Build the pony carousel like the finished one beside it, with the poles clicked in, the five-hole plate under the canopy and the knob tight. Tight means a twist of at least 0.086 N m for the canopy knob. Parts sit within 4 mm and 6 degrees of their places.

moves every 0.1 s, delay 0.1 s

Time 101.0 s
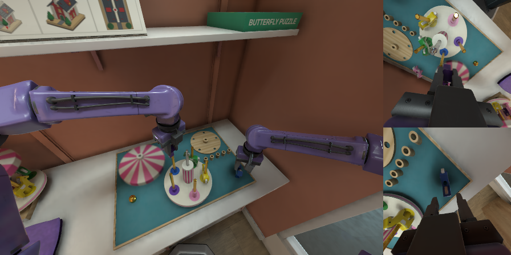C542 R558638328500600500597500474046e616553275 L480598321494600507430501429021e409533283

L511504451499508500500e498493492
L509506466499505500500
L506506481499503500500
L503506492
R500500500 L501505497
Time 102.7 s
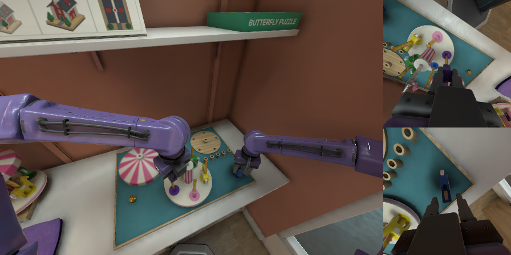C542 R558646329500600500597500475046e614555277 L484608303494600506424500435021e408531281

L500515499
L500521500e502509509
L500527500e503512512
L500535500e505515515
L500541500e507515516
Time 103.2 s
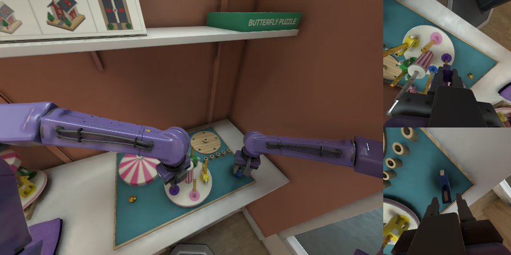C542 R558646329500600500597500476028e614556277 L484617303494600506424500435021e409534285

L500542500e508516516
L500539500e508516515
L500532500e507514512
R499500500500500500490 L499525500e506511509
L499517500e504508506
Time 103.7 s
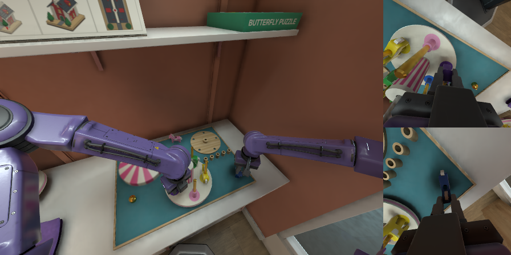C542 R558646328500600500597500476022e614555277 L484635303494600506424500435021e413542292

L500511500
hold
hold
hold
L500501500500500500514
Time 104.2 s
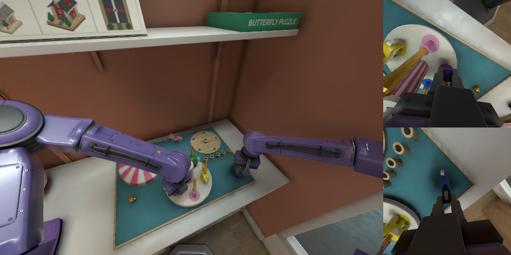C542 R558646329500600500597500476021e614555278 L484639304494600507424500435021e414544294

hold
hold
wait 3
R500498500 L500497500
R500494500 L500494500
R497484502500501500500 L500483500
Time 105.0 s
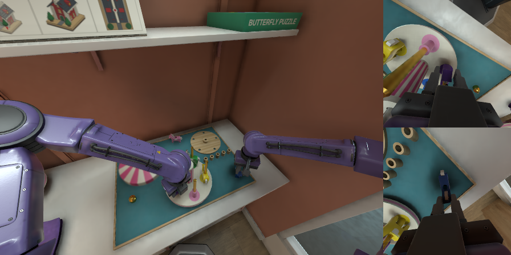C542 R558646328500600500597500476021e614555277 L484639303494600507424500435035e414544294

R490469504e495488499 L500468499
R479457508500502500500e487481504 L500454499
R468452512500503499500e478477510 L499446500
R460452514500504499500e470474514 L495447503500498500500
R455454514500505500500e466474515 L488455507499494500500
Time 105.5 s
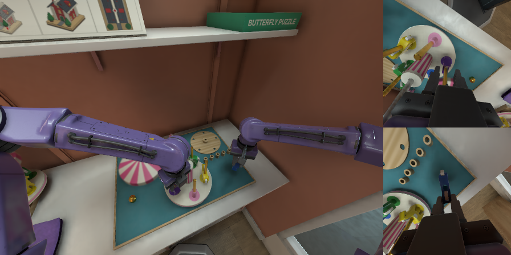C542 R550630332500600500596500473021e610549279 L484621304494600507424500435035e411537288

R454455513500505501500e464475513 L475469515499486499500
R454455511500505501500e463476511 L460484524498478499500
R453455509500505500500e462478509 L448496531498471498500
R452454507500505500500e460479507 L442504535498467498500
R450457504500505500500e458481505 L439510537499466498500
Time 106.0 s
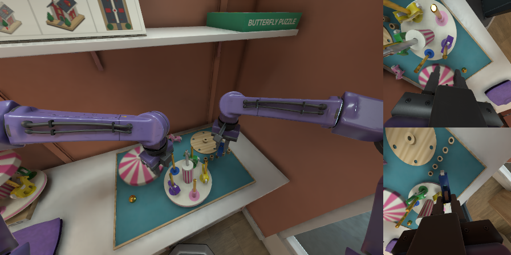C542 R529609337500600500594500465021e593537284 L469611313495600503447500415035e399535278

R448461501500505500500e456483504 L439513538499465499500
R445471498500506500500e454487505 L439515538500465499500
R442483495501506500500e453491506 L439515538500465498500
R440493491501507501500e452495505 L442516535501467498500
R438498487500506501500e452498503 L448515531501471499500
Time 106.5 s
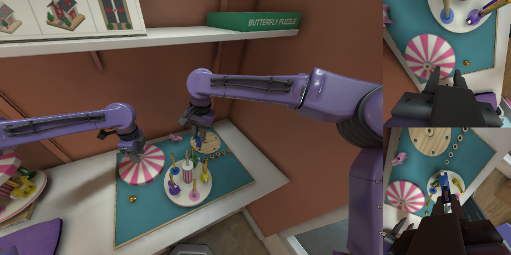C542 R504595336501600500590499457021e572530287 L441616330499600500499500400035e386543271

R440500483500506501500e453500500 L461512523501479500500
R443502480500506500500e454501498 L477507514500487500500
R452503481501505500500e462502497 L490504507500494500500
R465504485500504501500
R480506491
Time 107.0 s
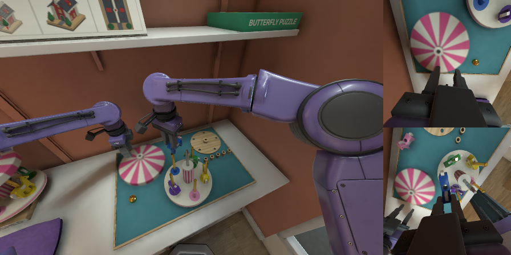C542 R478595328501600500586499449021e551530286 L428621338500600499525499403035e383547269

R492506496500501501500
R499504499
R501502500
R500501500
hold
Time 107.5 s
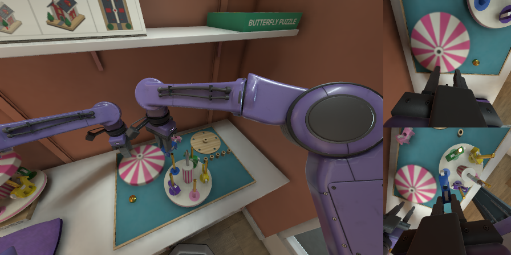C542 R474597327500600500585500447021e547531286 L427621338500600500525500403035e383547269

hold
R501500500
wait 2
R501503500
R502508500500501500500
R502514500
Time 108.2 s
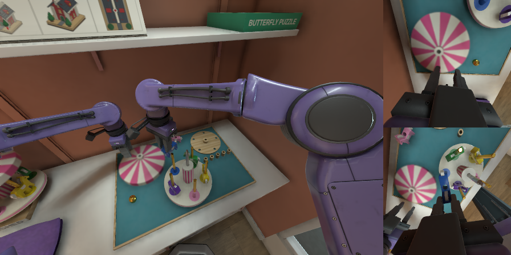C542 R474598327500600500585500447021e547531286 L427621338500600500525500403035e383547269

R501517500
R500516500
R500514500
R500513500
R500515499
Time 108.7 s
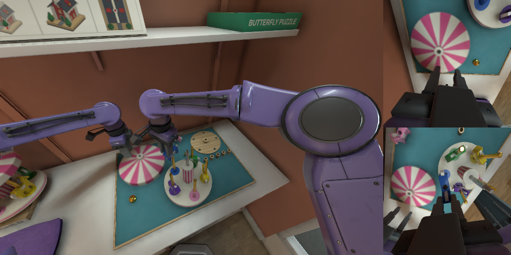C542 R475605327500600500585500447021e547532287 L427621338500600500525500403035e383547269

R500521499e500508506
R500528500e500511508
R501536500e498514509
R501541500e496514509
R500542500e495515509
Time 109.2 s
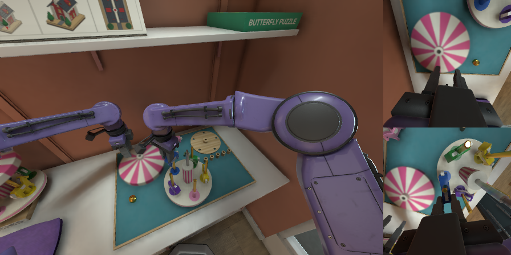C542 R475617327500600500585500447021e546536290 L427620338500600500525500403035e383547269

R501539500e494515508
R501532500e495513506
R501525499e496510505
R500517500
R501511500
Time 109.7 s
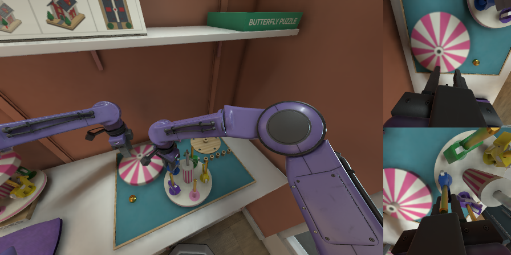C542 R475633327500600500585500447021e544542294 L428620338500600500525500403035e383547269

R501505500
hold
hold
R501502500500500500514
hold
R500501500
